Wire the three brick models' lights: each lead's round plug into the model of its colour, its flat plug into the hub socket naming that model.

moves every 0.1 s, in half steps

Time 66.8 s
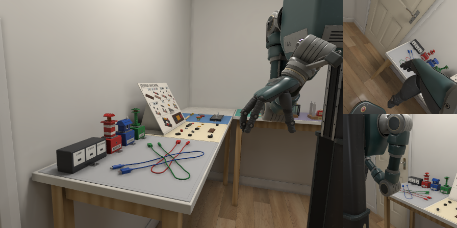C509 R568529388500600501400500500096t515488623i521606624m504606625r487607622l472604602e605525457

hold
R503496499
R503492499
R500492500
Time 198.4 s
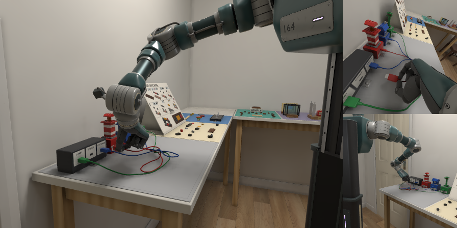C509 R464557417466593513543503590000t517536607i520552608m507545564r490543557l479542552e498467447

R436532504499480502500t501509495i501492495r500500499
R455524509m500500499
R473516509
R488508505500500500500t502508496i500494496
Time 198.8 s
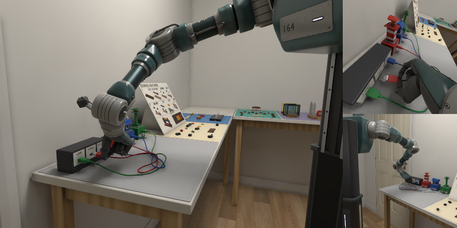C509 R453563418465593510534503594000t517537607i521552608m507545563r490543556l478542551e497469442

R496502503t502505498i499496498
Rt501504498m500500501
Rr500500501l500500501
Rm500500502
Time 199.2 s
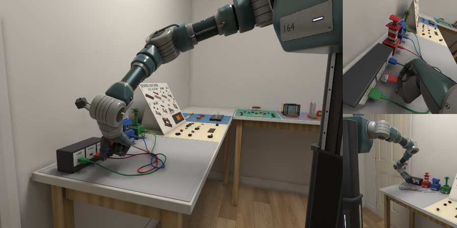C509 R452563418465593510534503594000t517536607i520552608m507545563r490543556l478542551e497470442

Ri500496498
R503498499499502502500
R503498499497504501500
R500498500493508501500
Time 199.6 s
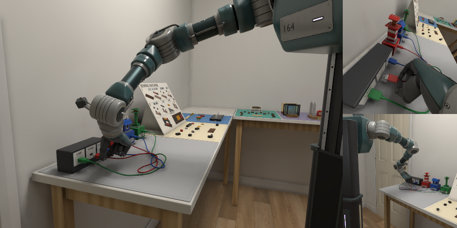C509 R452563418465593509536504593000t516536607i519552608m507545564r490543557l478542552e498470442

R497498501488514501500
R497496501487516503500
R497496501487518505500
R498498499487516505500
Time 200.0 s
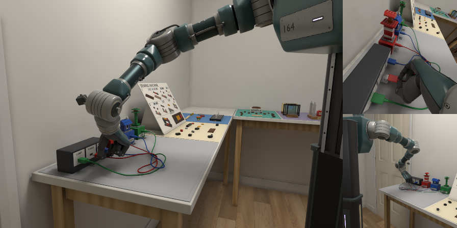C509 R451563418464593505546513588000t516536607i519552608m507545564r490543557l478542552e498469445

R498498499490510502500
R500498500495506502500
hold
hold
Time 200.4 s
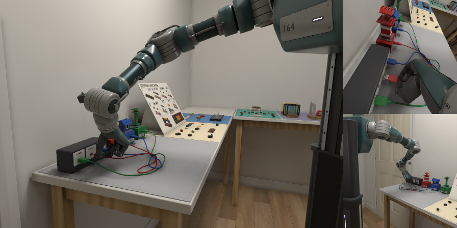C509 R451563419463593502550518584000t516536607i519552608m507545564r490543557l478542552e499469447

R501498503499492497500
R498498504496486496500
R496498504496490498500
R494498504498496499500
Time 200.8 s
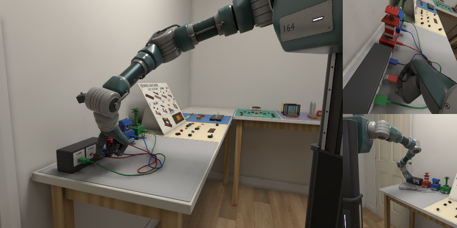C509 R450563419465594498545519587000t516536607i519552608m507545564r490543557l478542552e499468448

R495498502
R496498500
R496498500
R496498503t502506497l501499501
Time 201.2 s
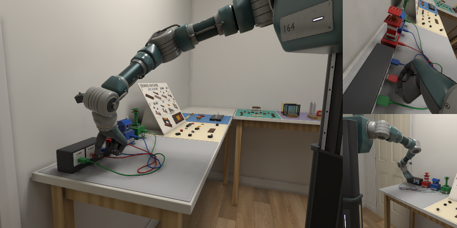C509 R449563419465594498545519587000t516536607i519552608m507545564r490543557l478542552e499468448

Ri501495497l501500500
Rt502507497i501494497m500500499r500500499
Rt502508496i501493496l500501499
R497498501t502509496
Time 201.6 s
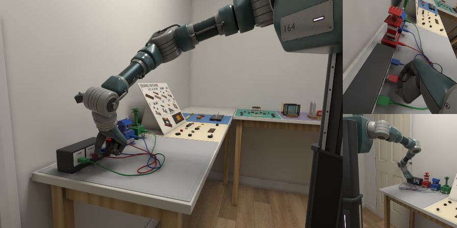C509 R449563420465594497545519587000t516536607i519552608m507545564r490543557l479542552e499468448

Rt503510495i502492495m500500499
R495498502
hold
R495498502r499501499
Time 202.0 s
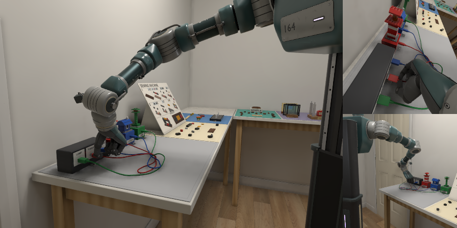C509 R448563419465594497545519587000t516537607i519552608m507545563r490543556l478542551e499469448

hold
hold
R494498504t503513492i502488492
R491498505501502503500t503515491i503487491
R489496504501504503500i503486491
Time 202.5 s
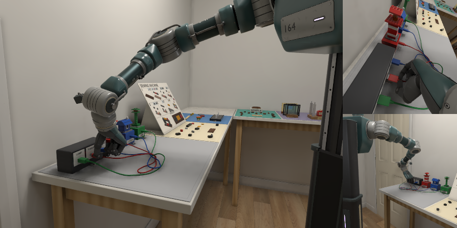C509 R448563420465594498545519587000t516537607i519552608m507545563r489543556l478542551e499469447

R487496505
R484496505500504500500t504515491
R484496505500504500500
R484494505
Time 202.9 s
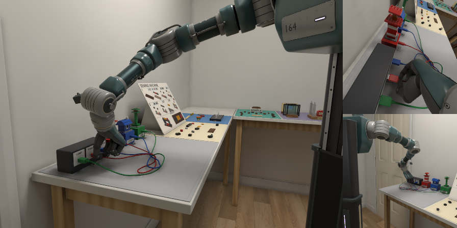C509 R447564420465594498547519586000t515538607i519552608m507545563r489543556l478542551e499469446

R487494505501502503500
hold
hold
R485492508
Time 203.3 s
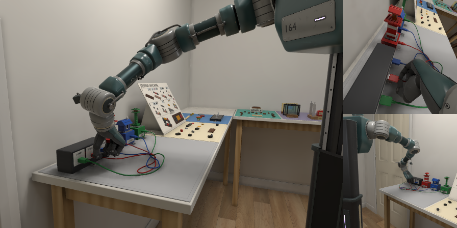C509 R447564419465594498548519586000t515538607i519552608m507545563r489543556l478542551e499469446

R482492509502502501500
R479490510501504503500
R478490509501504503500
R475492510
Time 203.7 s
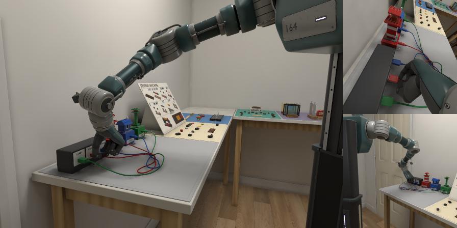C509 R446563420465594499549519585000t515538607i519553608m507545563r489543556l478542551e499469446

R475492510
R480494508501502503500
hold
hold
R478494509
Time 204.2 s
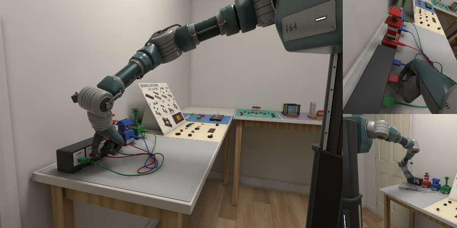C509 R446563420465594500550519585000t515538607i519553608m507545563r489543556l478542551e498469445

R476494508501502503500
R475494510
R472494511
R472494511501502503500
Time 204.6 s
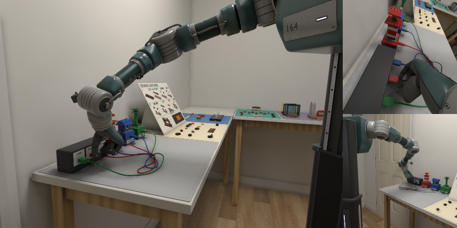C509 R446563420465594500550519585000t515538606i519553608m507545563r489543556l478542551e498470445

hold
hold
R489494504499494502500t504512493i503487492m500500501r500499500
R502496496499488502500t504503497i501497496m500498503r501498503l500500502
R504496496502490501500t503494499i499509499m499498508r501498507l501497505
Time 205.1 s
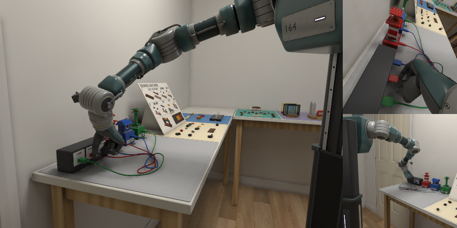C509 R446563420465594498547519586000t515538607i519553608m507544564r490542557l478542551e499469447

Rt502489501i498513500m499499509r500498508l501496506
Rt502488502i498514501r500499506l501498506
R504496497t502489503i499507501m500501504r500499503
Rt501497500r500500502
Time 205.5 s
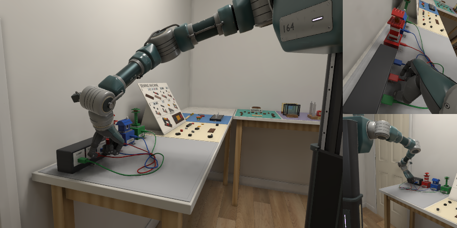C509 R446563420465594498545519587014t518526608i517567608m506543573r490540565l479539559e498469447

Rt500501499i500499500l500500501
Rm500500501
hold
hold
Rt500501500
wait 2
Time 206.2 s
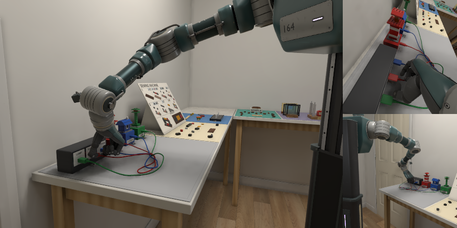C509 R447563419465594498545519587012t518528607i517567608m506543574r490540566l479539559e498469447

R505490498
R509480495
R514466494
R521452490e499472520
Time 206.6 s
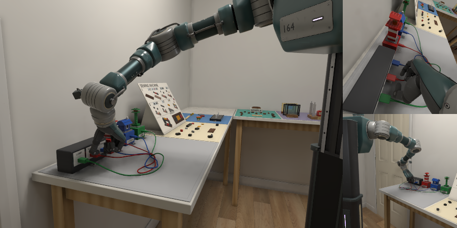C509 R448559419465594498545519587012t518528607i517566608m506543574r490540566l479539559e498466449

R536444486e499464524
R552444481500500500500
R563446476
R569448474
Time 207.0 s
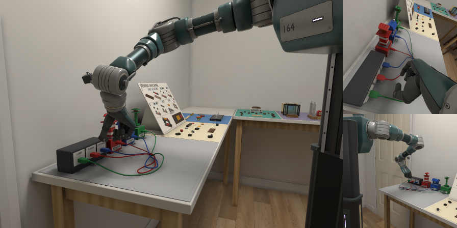C509 R458547415464593498545519587012t518528607i517566608m506543574r490540566l479539559e499459454

R569450474
R563454476
R547466481
R530480488
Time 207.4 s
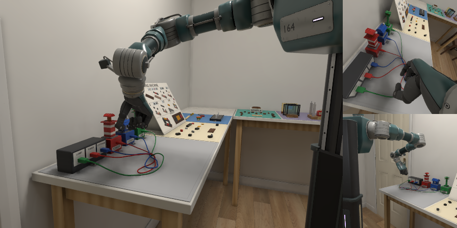C509 R470538411464593498545519587012t518528607i517566608m506543574r490540566l479539559e499456457

R514490494
hold
hold
hold
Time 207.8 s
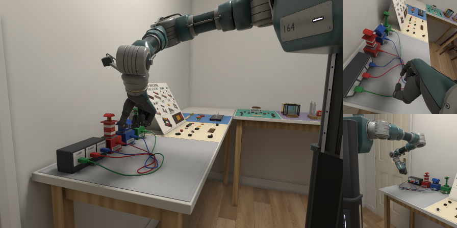C509 R472536410465593498545519587012t518528607i517566608m506543574r490540566l479539559e499456458

hold
hold
hold
hold
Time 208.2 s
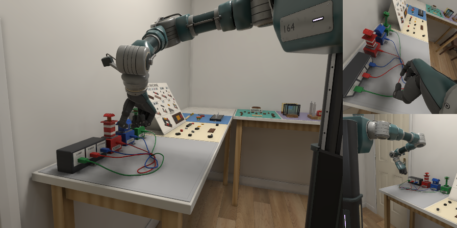C509 R472536410465594498545519587012t518528607i517566608m506543574r490540566l479539559e499456458

hold
hold
hold
hold
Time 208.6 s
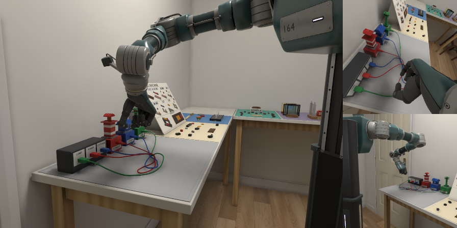C509 R472536410465594498545519587012t518528607i517566608m506543574r490540566l479539559e499456458

done
